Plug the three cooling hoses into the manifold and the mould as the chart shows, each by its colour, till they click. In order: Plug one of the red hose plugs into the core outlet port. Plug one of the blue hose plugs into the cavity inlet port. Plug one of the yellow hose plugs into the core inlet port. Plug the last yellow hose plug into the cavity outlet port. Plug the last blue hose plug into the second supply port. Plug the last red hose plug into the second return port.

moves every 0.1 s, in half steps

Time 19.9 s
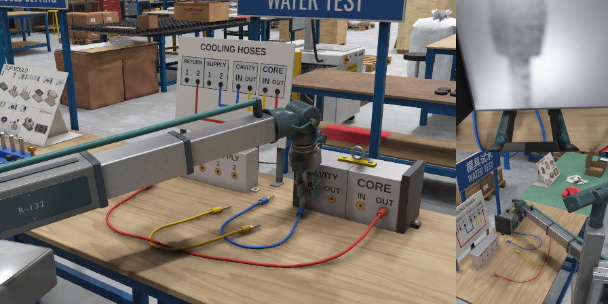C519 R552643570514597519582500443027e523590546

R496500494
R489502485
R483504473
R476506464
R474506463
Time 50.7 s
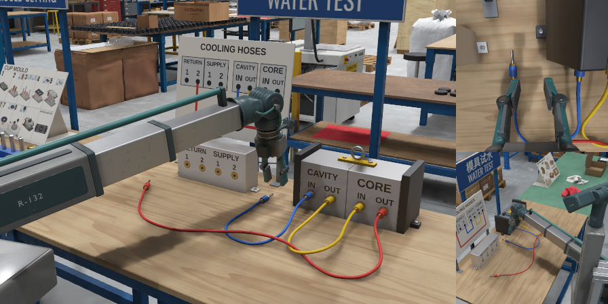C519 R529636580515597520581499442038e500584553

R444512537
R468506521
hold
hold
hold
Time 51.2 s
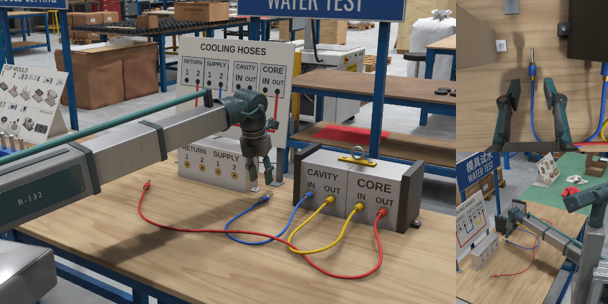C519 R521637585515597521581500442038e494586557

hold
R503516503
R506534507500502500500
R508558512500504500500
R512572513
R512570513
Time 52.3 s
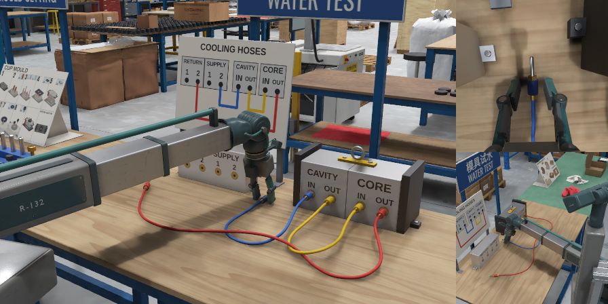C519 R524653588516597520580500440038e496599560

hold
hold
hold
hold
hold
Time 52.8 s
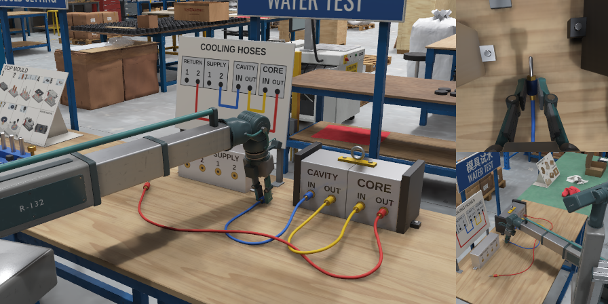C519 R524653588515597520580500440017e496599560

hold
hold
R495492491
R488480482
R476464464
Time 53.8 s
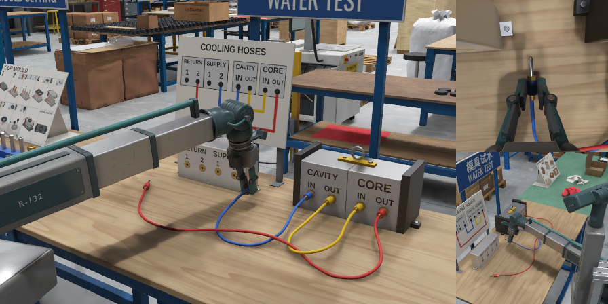C519 R511644584516597521580500441016e483591555

R410494556500496500500
R416496557
R435498549
R456498538502498501500
R478500523
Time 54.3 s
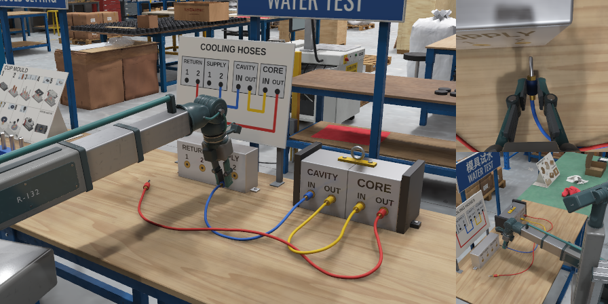C519 R495643595516597521582499442016e469591564

hold
hold
hold
hold
R505498509497500503500
R512498518
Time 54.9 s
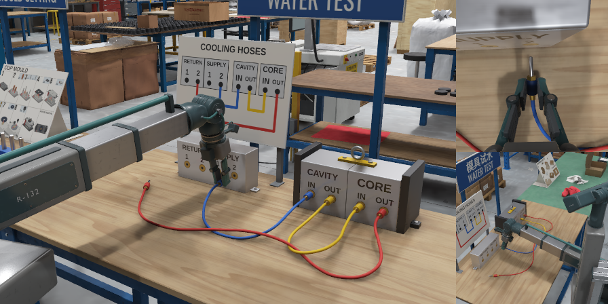C519 R494643596515596522582500443016e469591565

R517498527
R521500528
R519500527
R521500528501500498500
R520500530
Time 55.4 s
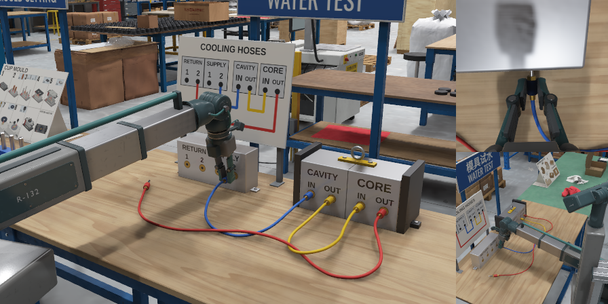C519 R498643602514597520582500443016e474590571

R520500530503500497500
R523500533
R523500533
R523500533
R513500521
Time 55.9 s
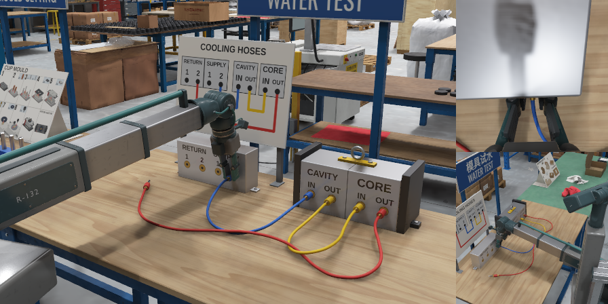C519 R501643606514597520582500443016e477590576

R504500506503500499500
R497500497500500500500
hold
R495500496
hold
hold
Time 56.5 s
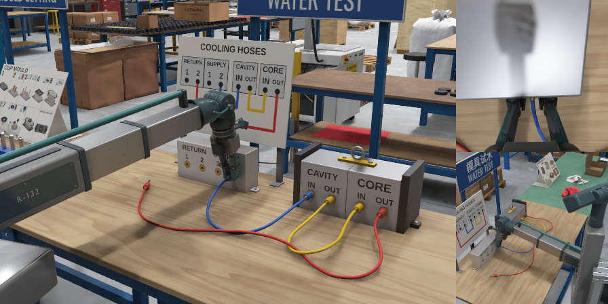C519 R501643606514597520582500442016e476590575

R495500496499500502515
hold
hold
hold
hold
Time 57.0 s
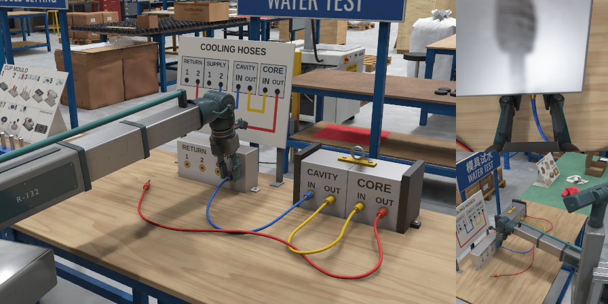C519 R500643605514597520582500442032e476590575

hold
R499492497
R498476495
R488454493500498500504
R472432489500496500500
R445432493500490500500
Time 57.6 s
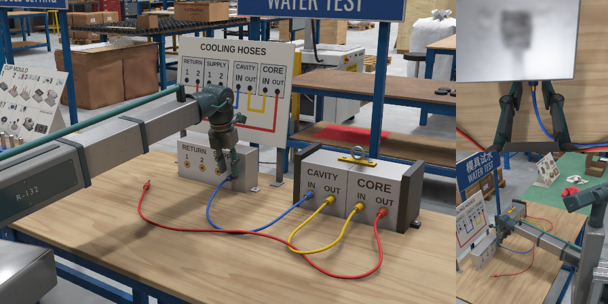C519 R498637604513597520582500443033e474585574

R411456500501480498500
R386484509501472498500
R373506515501468498500
R368514517500468500500
R367518519502468501500
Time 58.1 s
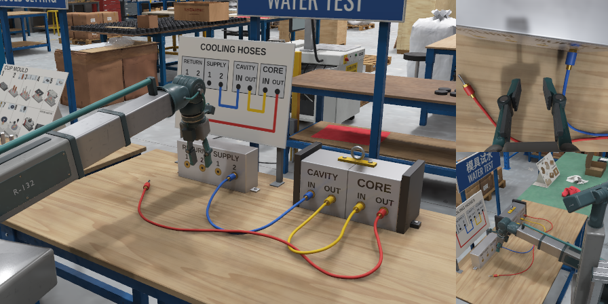C519 R476632606511597522591499459036e455581573

R367518519502468501503
R367518519502466501503
R369518518502466501500
R374518518502468501500
R393516514500474500500
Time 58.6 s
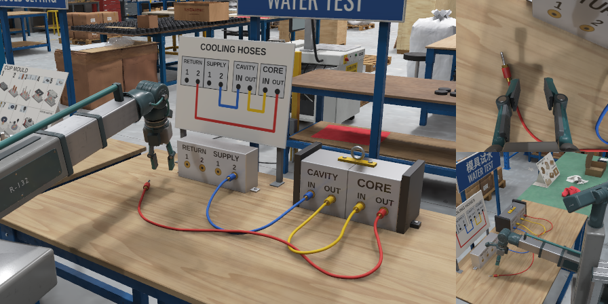C519 R448636610505597525598500482039e433585573

R416512511500480500500
R445506508500486500500
hold
hold
hold
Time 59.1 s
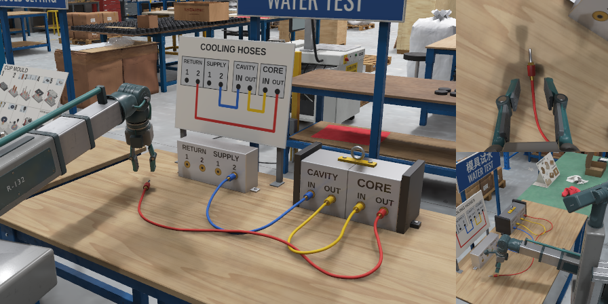C519 R436637611503597526600499492039e424586574

hold
R498516504499498502500
R499534508499496502500
R500560515500494500500
R501574518
R501572518500496500500
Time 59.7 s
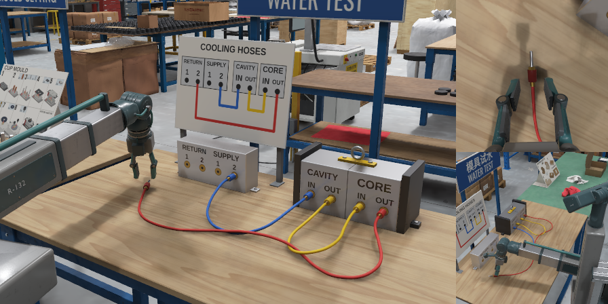C519 R436644613502597526600500494039e425593576

R500558515
R500534511
R498518504
hold
R500500500500500500461
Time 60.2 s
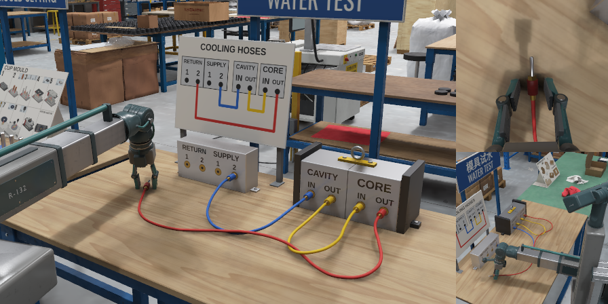C519 R436653615501597525600500496039e425600578

hold
hold
hold
hold
hold
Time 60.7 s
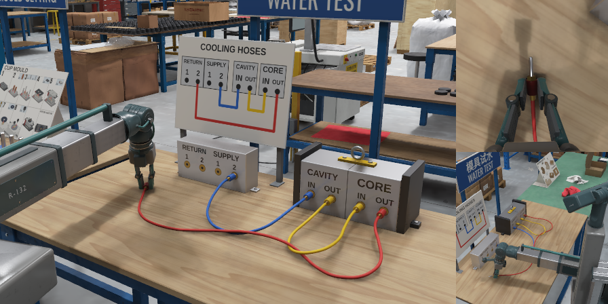C519 R436653615501597525600500496017e425599578

hold
hold
R500484500
R503468499500502500500
R517450496500510500500
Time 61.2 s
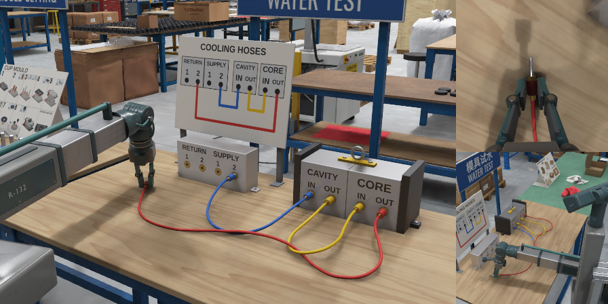C519 R437651615501597525600500495017e425598578

R535446493500520500500
R554458490500530500500
R567476489500536500500
R573492486500538500500
R575496485500540500500
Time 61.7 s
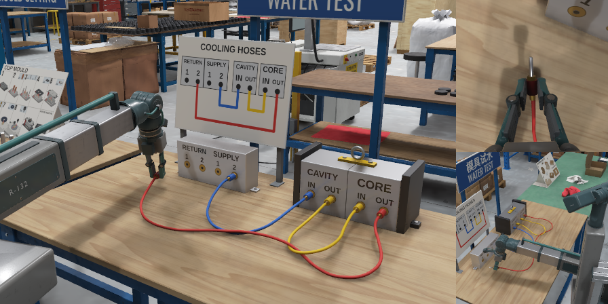C519 R446644613505597525598500478017e432591577

R575498485501540498500
R575498485501540498500
R574498489501538498500
R573498495500536500500
R562498508500528500500
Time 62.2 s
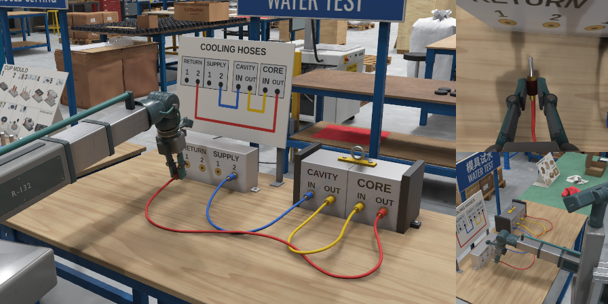C519 R463643611513597523586500449017e443591576

R548500520
R527500518
hold
hold
hold
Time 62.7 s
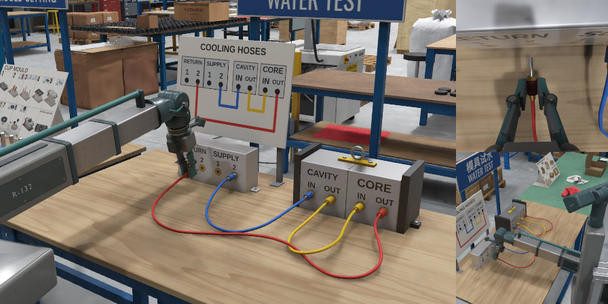C519 R469643613515597522582500443017e448591580

R507498509497502501500
R513498516
R520498525497504501500
R521500528
R520500530
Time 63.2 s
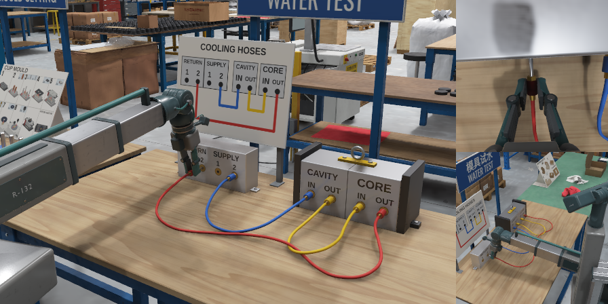C519 R472643617514597520581500442017e450590584

R520500530503500499500
R520500530
R522500531
R523500533
R523500533503500497500
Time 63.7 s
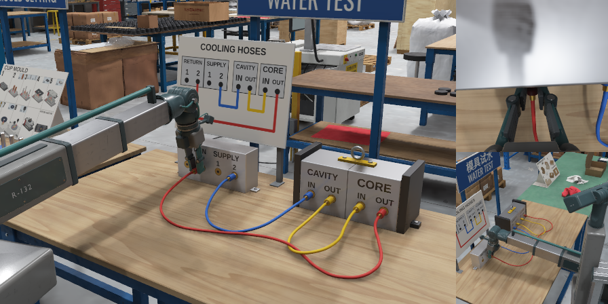C519 R475643621514597519581500442017e454590589

R524500531
R514500519
R504500506503500499500
R499498497500500500500
R498498495
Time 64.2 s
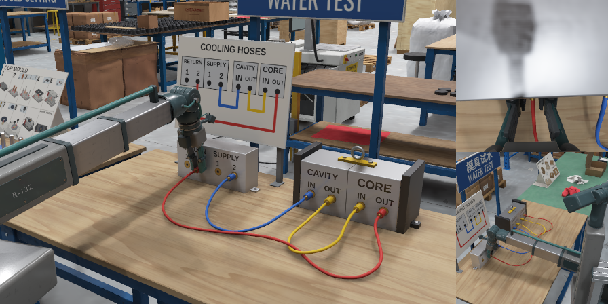C519 R476643623514597520581500442017e455590591

hold
hold
R498498495500500500515
hold
hold
hold
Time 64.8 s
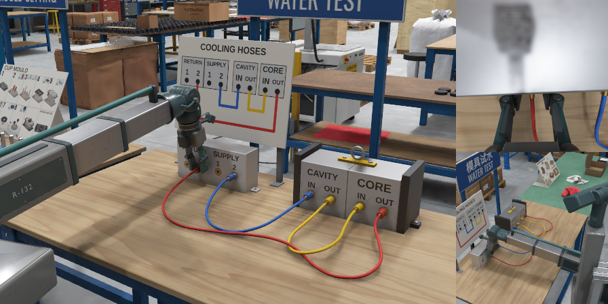C519 R476642622514597520581500442031e455590590

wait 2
R498498499
R497486497
R494468493500500500505
R490440487
R485418479500500500517
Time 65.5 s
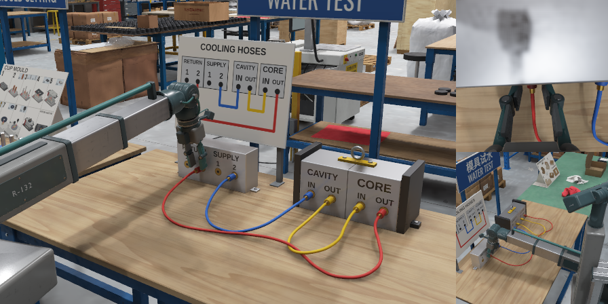C519 R475638621514597520581500442032e454586589

R475402466
R469396455500500500522
R463400448
R464408446500500500513
R469426455
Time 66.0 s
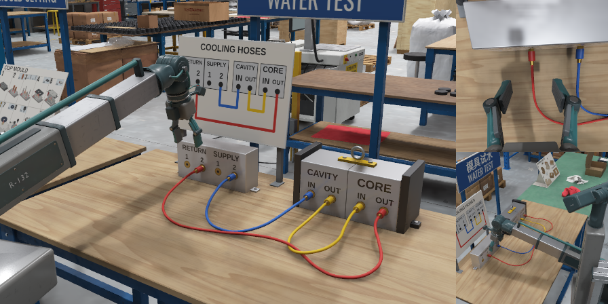C519 R469617612514597520581500442067e448568580

R477446467
R488470482
hold
hold
R500500500
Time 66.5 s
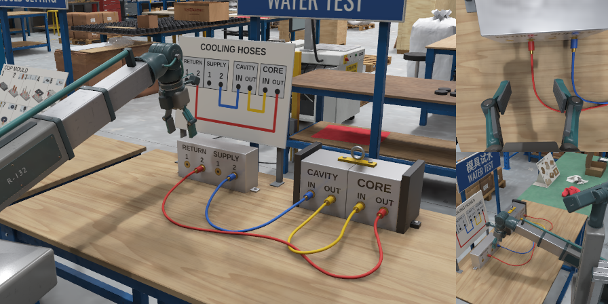C519 R466610608514597520581500442067e445562576

hold
hold
hold
hold
hold
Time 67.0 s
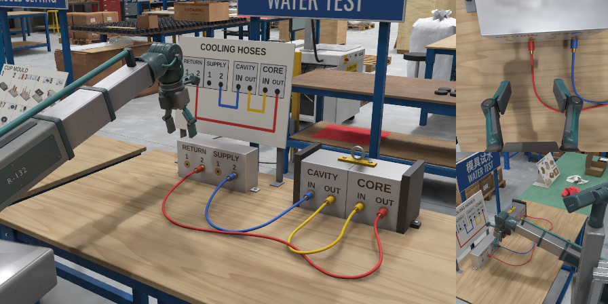C519 R466610608514597520581500442067e445562576

hold
hold
hold
hold
hold
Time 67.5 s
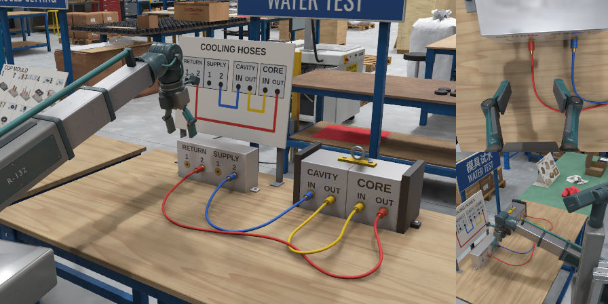C519 R466610608514597520581500442067e445562576

done
